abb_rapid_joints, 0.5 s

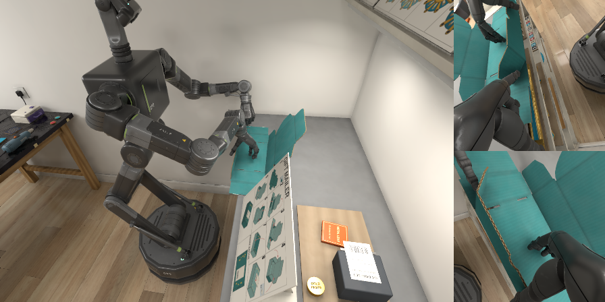R joints 63 6 -89 85 48 -76 56, 403 83 855, -29 -15 -95, 86 40 -32, 95, tips 15 -9 124, 21 96 127, 3 106 124, -13 98 121, -28 99 105. L joints 13 42 -6 89 68 -89 -70, 388 367 832, -5 17 -98, -26 95 18, 93, tips 15 16 122, 29 -145 96, 5 -40 64, -10 -38 59, -21 -38 54. Torso joints 369. Base. Camera 491 -795 1606, -14 76 -64, 99 15 -4
T_ROB_R: MoveAbsJ [63.3,6.1,-88.8,84.8,48.1,-76.0,56.3], vmax, fine, tool0;
T_ROB_R: g_MoveTo 94.9;
T_ROB_R: Set_thumb [15.1,-8.7,124.1];
T_ROB_R: Set_index [21.2,96.1,127.0];
T_ROB_R: Set_middle [2.6,106.2,123.8];
T_ROB_R: Set_ring [-12.9,98.3,121.4];
T_ROB_R: Set_little [-28.1,99.0,105.1];
T_ROB_L: MoveAbsJ [12.9,41.6,-5.6,88.7,67.7,-89.4,-69.7], vmax, fine, tool0;
T_ROB_L: g_MoveTo 93.5;
T_ROB_L: Set_thumb [15.0,16.0,121.7];
T_ROB_L: Set_index [28.9,-144.8,95.6];
T_ROB_L: Set_middle [5.5,-40.2,64.2];
T_ROB_L: Set_ring [-10.0,-37.7,58.5];
T_ROB_L: Set_little [-21.1,-37.6,54.3];
Set_torso [369.5];
Set_base [0.0,0.0,0.0];

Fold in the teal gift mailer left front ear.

T_ROB_R: MoveAbsJ [62.8,5.8,-88.9,83.3,49.5,-75.8,55.2], vmax, fine, tool0;
T_ROB_R: g_MoveTo 95.3;
T_ROB_R: Set_thumb [15.4,-8.1,124.0];
T_ROB_R: Set_index [21.3,99.0,125.7];
T_ROB_R: Set_middle [4.2,104.6,124.9];
T_ROB_R: Set_ring [-12.9,98.1,121.4];
T_ROB_R: Set_little [-28.1,98.8,105.1];
T_ROB_L: MoveAbsJ [24.0,36.3,-15.0,82.1,65.6,-92.5,-76.0], vmax, fine, tool0;
T_ROB_L: g_MoveTo 95.2;
T_ROB_L: Set_thumb [14.8,16.2,122.2];
T_ROB_L: Set_index [21.4,-150.4,86.6];
T_ROB_L: Set_middle [5.5,-39.4,64.8];
T_ROB_L: Set_ring [-10.1,-37.1,59.2];
T_ROB_L: Set_little [-20.4,-37.8,54.0];
